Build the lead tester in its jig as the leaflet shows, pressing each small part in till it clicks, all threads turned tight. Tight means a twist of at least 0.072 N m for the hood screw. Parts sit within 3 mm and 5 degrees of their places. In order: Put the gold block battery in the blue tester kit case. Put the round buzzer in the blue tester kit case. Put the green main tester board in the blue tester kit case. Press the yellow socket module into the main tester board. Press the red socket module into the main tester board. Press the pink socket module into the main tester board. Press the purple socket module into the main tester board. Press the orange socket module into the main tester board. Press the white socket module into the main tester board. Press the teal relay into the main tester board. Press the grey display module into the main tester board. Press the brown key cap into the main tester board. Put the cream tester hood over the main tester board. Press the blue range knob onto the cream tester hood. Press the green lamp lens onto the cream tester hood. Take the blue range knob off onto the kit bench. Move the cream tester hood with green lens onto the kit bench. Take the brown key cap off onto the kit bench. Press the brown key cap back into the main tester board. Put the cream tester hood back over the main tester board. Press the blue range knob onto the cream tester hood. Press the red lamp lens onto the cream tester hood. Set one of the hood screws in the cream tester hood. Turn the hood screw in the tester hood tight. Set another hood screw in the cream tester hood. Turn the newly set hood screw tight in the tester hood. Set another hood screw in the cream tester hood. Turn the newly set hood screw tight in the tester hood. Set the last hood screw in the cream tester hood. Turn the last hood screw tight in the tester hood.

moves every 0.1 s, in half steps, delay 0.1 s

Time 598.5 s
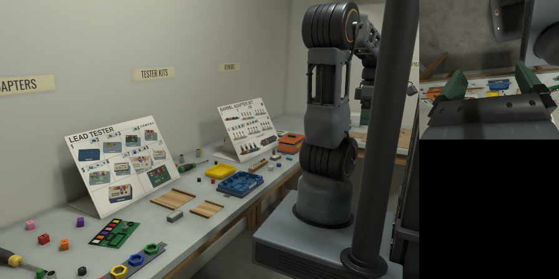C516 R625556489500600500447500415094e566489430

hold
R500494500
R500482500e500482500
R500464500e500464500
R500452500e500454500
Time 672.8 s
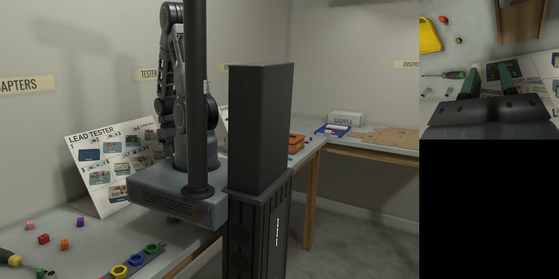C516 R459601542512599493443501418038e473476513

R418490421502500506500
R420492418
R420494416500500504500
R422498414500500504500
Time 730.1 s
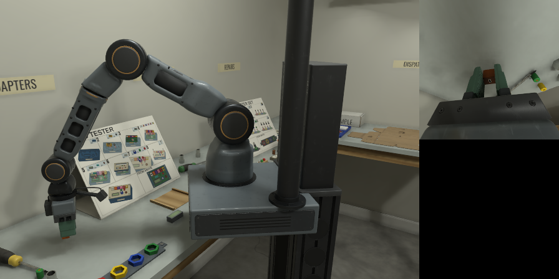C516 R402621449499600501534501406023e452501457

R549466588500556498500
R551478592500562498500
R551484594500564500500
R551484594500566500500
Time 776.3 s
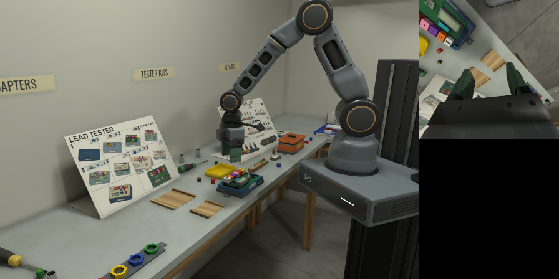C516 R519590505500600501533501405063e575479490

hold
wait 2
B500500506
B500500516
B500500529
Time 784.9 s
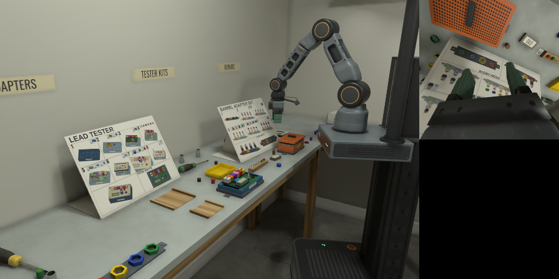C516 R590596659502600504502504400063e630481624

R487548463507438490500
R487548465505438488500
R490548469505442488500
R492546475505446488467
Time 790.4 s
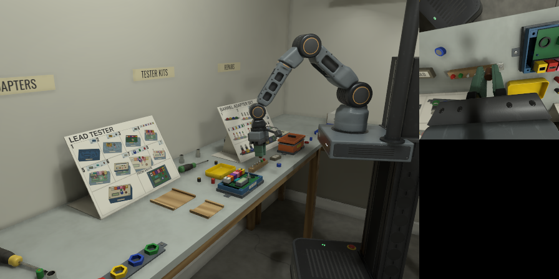C516 R554615575510599488431498428014e601499589

R462500415494560494500
R462502419494548494500
R468504425496532496500
R474510444498518498500
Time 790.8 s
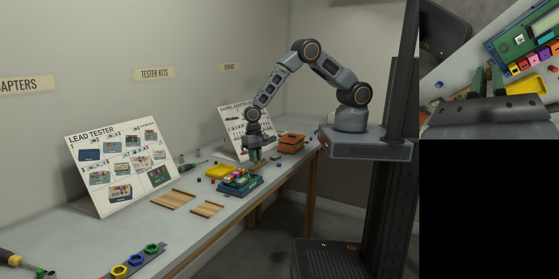C516 R547615559509598482411500455014e598505582

R483514465
R491512483
hold
hold
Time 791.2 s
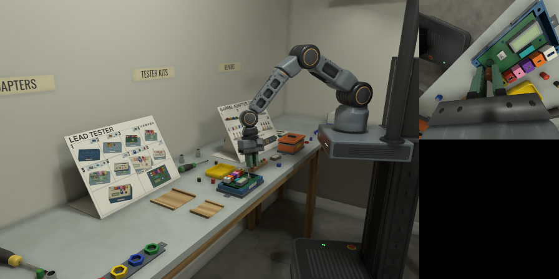C516 R544617552508598481409500459014e597508579

hold
hold
R502516500
R502532500
R502536500
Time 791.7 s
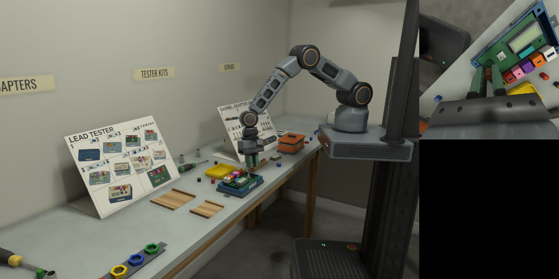C516 R545620552508598481409500459014e596510579

R500526500
R500514500
hold
R500500500
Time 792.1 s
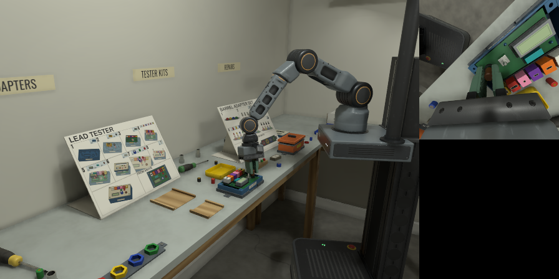C516 R545624552508598481409500459014e594512578

hold
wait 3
R500502500500498498500
R500504498
R500506500
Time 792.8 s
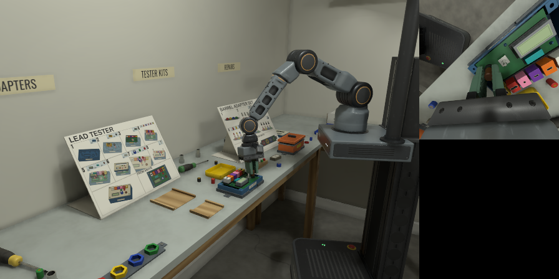C516 R545624552509598481409501458014e594513578

hold
R500504502
R500506502
R500508500
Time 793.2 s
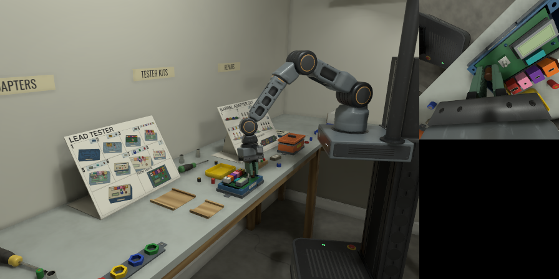C516 R545626552509598481409501458014e594514578

R500510500
R500514500
R500518500
R500522500
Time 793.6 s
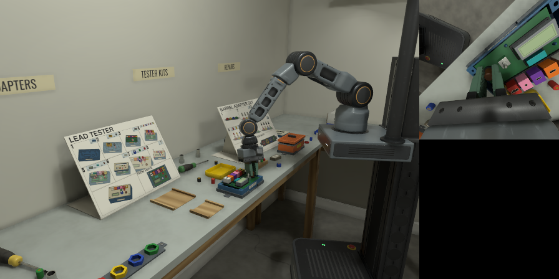C516 R545626552509598481409500458014e593514578

R500526500
R500528500
hold
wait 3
R502518500
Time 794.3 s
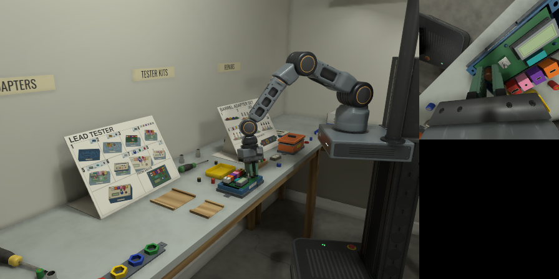C516 R544626552509598481409500458014e593515578

R502510500
R500504500
R500502500502500500510
R500502500500500500505
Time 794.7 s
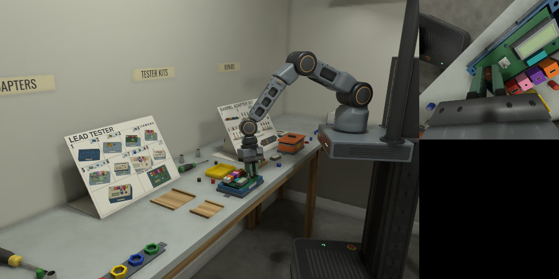C516 R544626552509598481409500458014e594514578

R500502500500500500500
hold
hold
hold
R506468506500500500504
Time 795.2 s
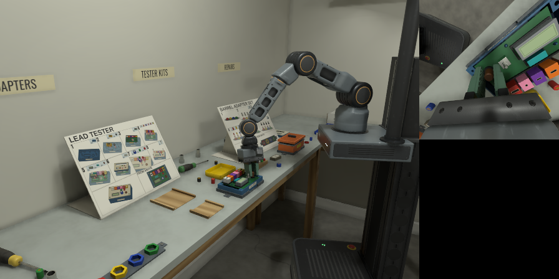C516 R544626552509598481409500458019e594514578

R511442519
R526442552
R542460581500498500500
R549472596502496500500
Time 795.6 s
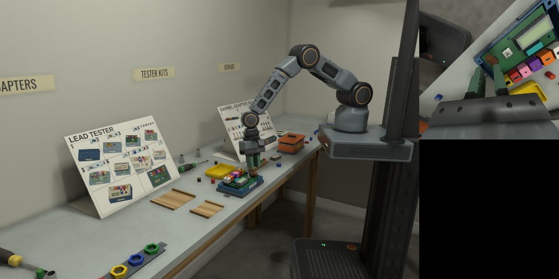C516 R550616562509598481409500458023e599503584

R550478600502494502540
R552482600504494502540
R552484602504492502540
R552484602504490502500
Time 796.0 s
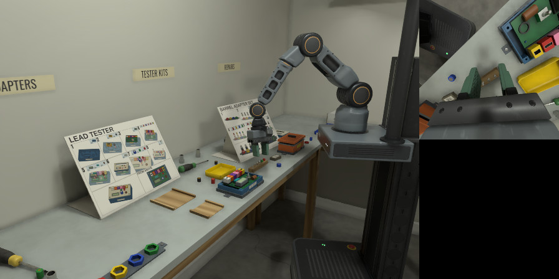C516 R560612581508598483411499455046e605493595

R552484602504492502500
R552484602504492502500
R550486602504490502500
R550486602504490502500
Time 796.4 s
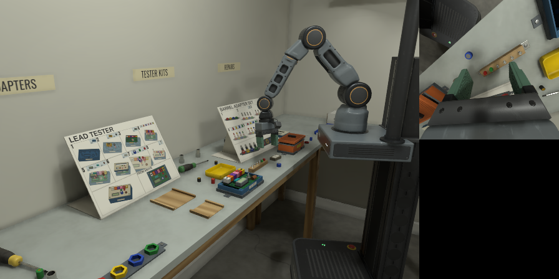C516 R572608605507599486415498448072e613487606

R550488604504492502500
R550488604504492502500
R550488604504490502500
R550488604504490502500
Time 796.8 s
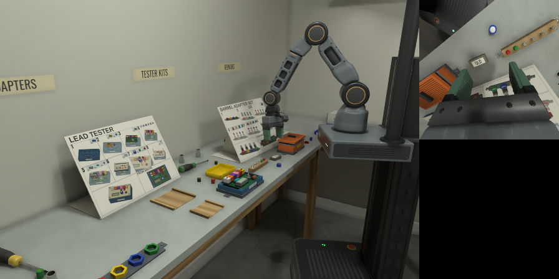C516 R583605626505599488418497443072e621483616

R550490606504492502500
R548492606504492502500
R548494606506490502500
R548496606506490500500
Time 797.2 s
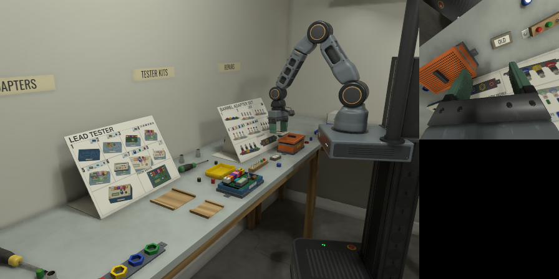C516 R592603645504599490421497438072e628482625

R546498608504492500500
R546502608504492502500
R546504608504490502500
R544506608504490500500
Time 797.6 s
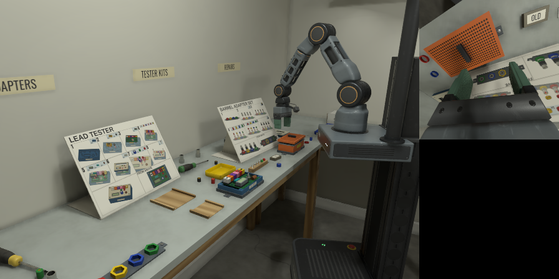C516 R602603668503600493426497433072e633485635

R542508610504492500500
R539512611506492502500
R536514611506490502500
R527518612504490502500
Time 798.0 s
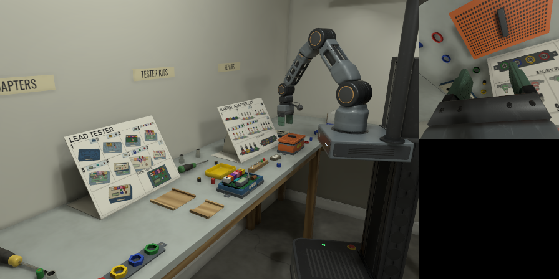C516 R612605693502600496431498428072e636491647

R521522612504492500500
R513528613506492500500
R503534613506492502500
R493540610504492502500
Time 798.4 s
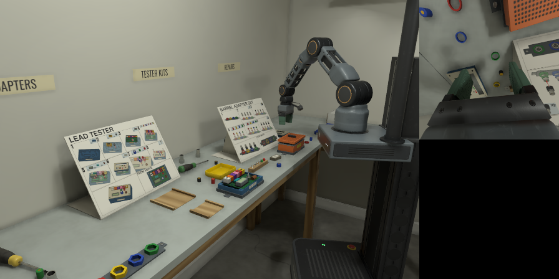C516 R615611717501600498436499424072e637504659

R488542605504492502500
R484542597
R486542583
R483542561502498500500
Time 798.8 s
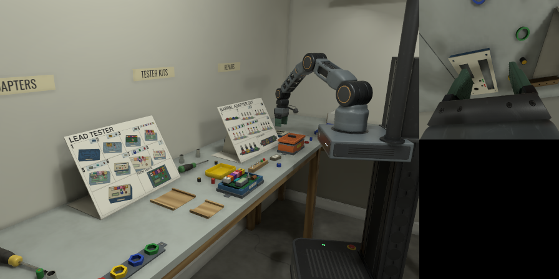C516 R612619737500600499438499421072e636525670

R485536539
R489522517
hold
hold
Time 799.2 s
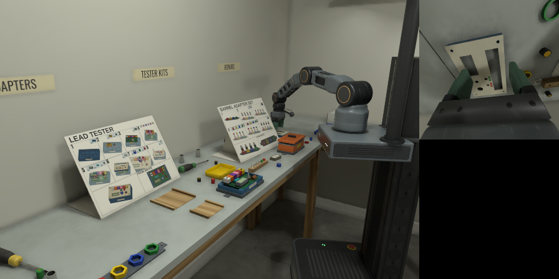C516 R610624742500600500439500421072e635535672

hold
hold
R494520504
R490538505
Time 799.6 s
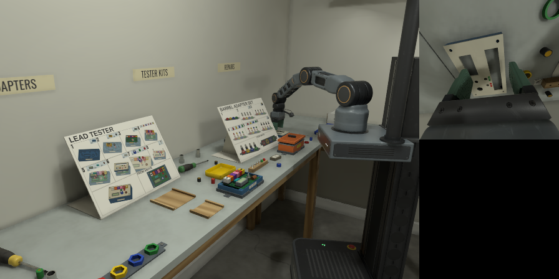C516 R610627743500600500439500421072e635536672

R492540503
R498530502
R500516500
hold
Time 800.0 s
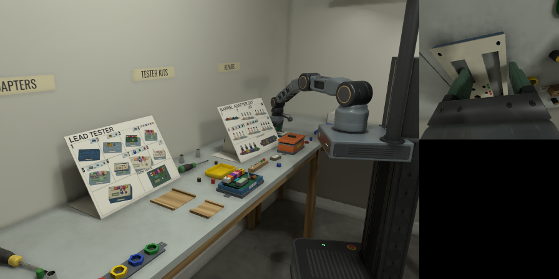C516 R609632743500600500439500421072e634543672

hold
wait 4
R500500500500500500460
R500500500500500500460
R500500500500500500460
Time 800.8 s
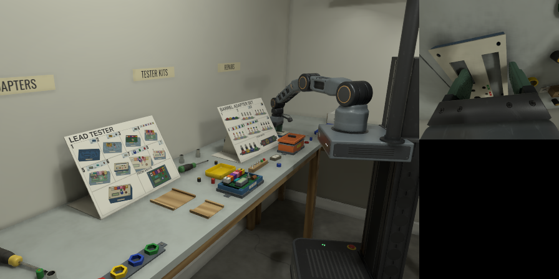C516 R609632743500600500439500421072e634543672

hold
R500500500500500500490
R500500500500500500490
R500500500500500500490
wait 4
R507470492
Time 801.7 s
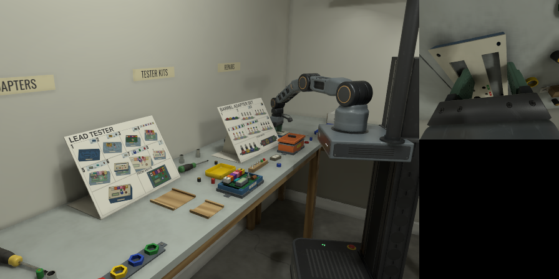C516 R609632743500600500439500421065e634543672

R514438481
R517416461500508500500
R517416441500516500500
R514424429500526500500
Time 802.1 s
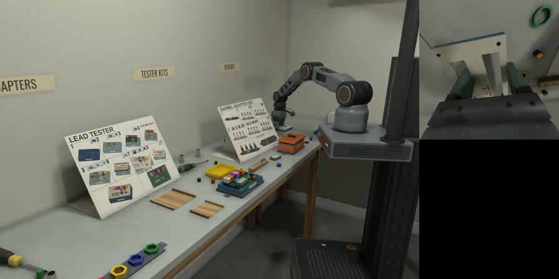C516 R612617735500600501435500424065e636521668

R510436421498534500500
R508446418498538500500
R506452418498538500500
R503458414500538500500
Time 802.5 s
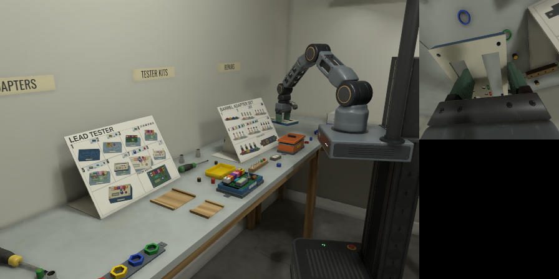C516 R614604716500600500415500447065e638501657

R499462412500540500500
R497466409498540500500
R493470409498538500500
R489476409498538500500
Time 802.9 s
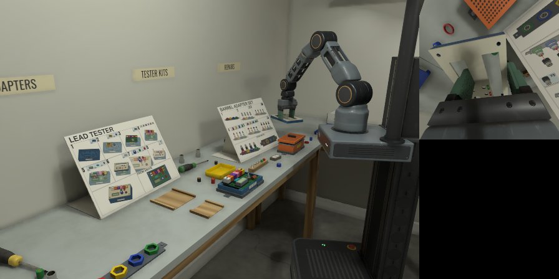C516 R613597697500600501404500473065e639489645

R487482407498538500500
R483488406500538500500
R481490406500538500500
R479492406498540500500
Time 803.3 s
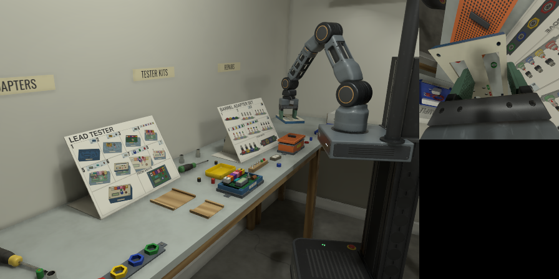C516 R610595677500600501400500501065e640481633

R477496408498540500500
R475498410498538500500
R473498410500538500500
R471498409500538500500
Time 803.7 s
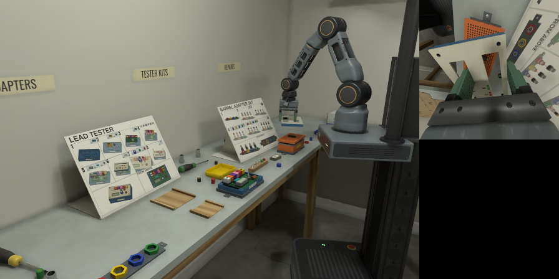C516 R604594657500600501405500530065e639477622

R467500409500538500500
R463502409498538500500
R459502407498536500500
R455504404498526502500
